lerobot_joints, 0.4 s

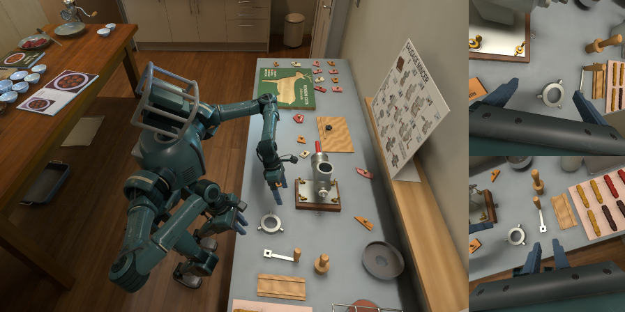R joints 119 63 -89 130 -89 87 60, 406 -214 227, 49 7 -87, 14 -99 0, 23. L joints 96 32 -87 111 -104 74 86, 484 35 130, 40 -26 -88, 3 -95 30, 108. Torso joints 308. Base. Camera 597 -687 1118, -27 63 -73, 94 35 -5
{"right_j1.pos": 118.8, "right_j2.pos": 63.3, "right_j3.pos": -89.1, "right_j4.pos": 130.4, "right_j5.pos": -88.6, "right_j6.pos": 86.8, "right_j7.pos": 60.3, "right_grip.pos": 21, "left_j1.pos": 95.5, "left_j2.pos": 32.4, "left_j3.pos": -87.1, "left_j4.pos": 110.6, "left_j5.pos": -104.4, "left_j6.pos": 73.8, "left_j7.pos": 86.3, "left_grip.pos": 98, "t1.pos": 308.2, "forward.pos": 0.0, "left.pos": 0.0, "turn_left.pos": 0.0}

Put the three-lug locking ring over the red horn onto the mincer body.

{"right_j1.pos": 119.0, "right_j2.pos": 63.2, "right_j3.pos": -88.9, "right_j4.pos": 130.2, "right_j5.pos": -88.3, "right_j6.pos": 86.9, "right_j7.pos": 60.2, "right_grip.pos": 21, "left_j1.pos": 95.1, "left_j2.pos": 16.5, "left_j3.pos": -96.7, "left_j4.pos": 109.3, "left_j5.pos": -120.6, "left_j6.pos": 75.8, "left_j7.pos": 86.1, "left_grip.pos": 98, "t1.pos": 306.6, "forward.pos": 0.0, "left.pos": 0.0, "turn_left.pos": 0.0}
